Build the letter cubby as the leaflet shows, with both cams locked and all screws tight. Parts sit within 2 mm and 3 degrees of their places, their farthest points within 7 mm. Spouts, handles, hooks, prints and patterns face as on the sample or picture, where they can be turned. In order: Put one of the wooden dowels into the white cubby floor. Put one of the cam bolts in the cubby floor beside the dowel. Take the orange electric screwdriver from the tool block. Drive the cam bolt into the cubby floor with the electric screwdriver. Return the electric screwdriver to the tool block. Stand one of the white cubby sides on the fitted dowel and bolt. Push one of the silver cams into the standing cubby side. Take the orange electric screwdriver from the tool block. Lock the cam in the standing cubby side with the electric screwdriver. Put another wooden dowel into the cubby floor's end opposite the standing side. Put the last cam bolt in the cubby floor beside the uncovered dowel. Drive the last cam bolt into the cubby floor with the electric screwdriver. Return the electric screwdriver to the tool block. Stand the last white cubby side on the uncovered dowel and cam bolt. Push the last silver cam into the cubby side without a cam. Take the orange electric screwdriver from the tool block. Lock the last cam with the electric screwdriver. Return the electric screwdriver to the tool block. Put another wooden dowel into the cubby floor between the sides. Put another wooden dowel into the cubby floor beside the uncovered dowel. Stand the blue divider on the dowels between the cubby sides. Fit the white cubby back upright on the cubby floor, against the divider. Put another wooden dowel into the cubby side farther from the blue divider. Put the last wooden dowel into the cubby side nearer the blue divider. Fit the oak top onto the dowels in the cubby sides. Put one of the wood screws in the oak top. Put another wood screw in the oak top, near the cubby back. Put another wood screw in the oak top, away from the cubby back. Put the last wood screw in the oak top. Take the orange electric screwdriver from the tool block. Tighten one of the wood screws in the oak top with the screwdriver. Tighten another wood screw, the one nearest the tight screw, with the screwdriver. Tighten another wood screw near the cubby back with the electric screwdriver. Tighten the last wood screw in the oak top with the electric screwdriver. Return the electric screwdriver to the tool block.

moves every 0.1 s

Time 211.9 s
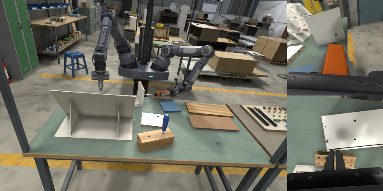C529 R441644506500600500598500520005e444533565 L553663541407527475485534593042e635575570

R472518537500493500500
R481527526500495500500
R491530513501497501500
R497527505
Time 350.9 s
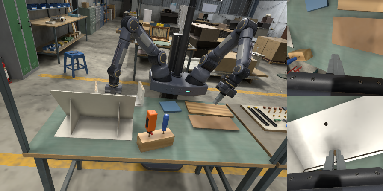C529 R464668506500600500600500501006e484537529 L624628463459591491591541500000e665521524

R500500500500500500510
R500499500
hold
hold
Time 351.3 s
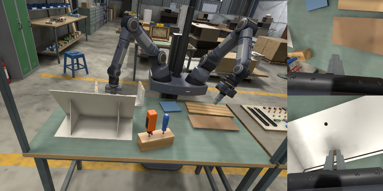C529 R464668506500600500600500501006e485537529 L624628463459591491591541500000e665522524

hold
R501499501
R501497501
R501488499
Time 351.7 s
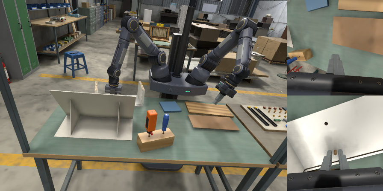C529 R464667506500600500600500501016e485536529 L624628463459591491591541500000e665521524

R500478494501500500506
R498471480503500500500
R495469465506500500500
R489470455507500500500e507503483
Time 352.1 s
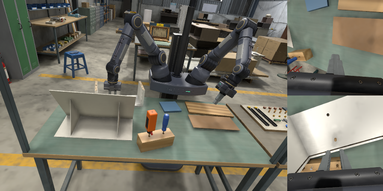C529 R463656497500600505600500501022e490532528 L624628463459591491591541500000e665521524

R482474453507500500500
R473481456507500500500
R464488462508500500500
R455496480508500500500
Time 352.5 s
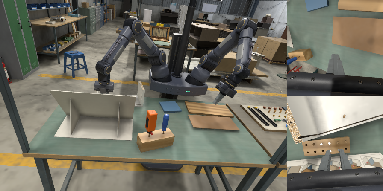C529 R452648478500599516600500501022e489540517 L624628463459591491591541500000e665521524

R451502499507500500500
R460503516505500500500
R475501525504500500500
R489499519
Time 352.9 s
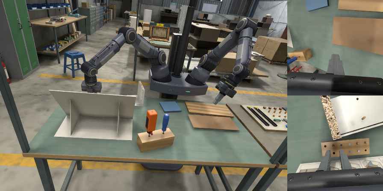C529 R435649482501597525600499501022e482550514 L624628463459591491591541500000e665521524

R497499507
hold
hold
R500509501500499501500
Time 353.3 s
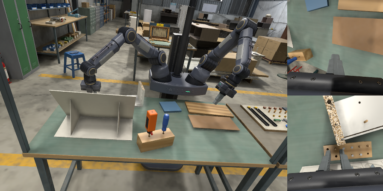C529 R434649483500597526600500501022e482550515 L624628463459591491591541500000e665521524

R500519501
R501523501
R501521500
R501519500
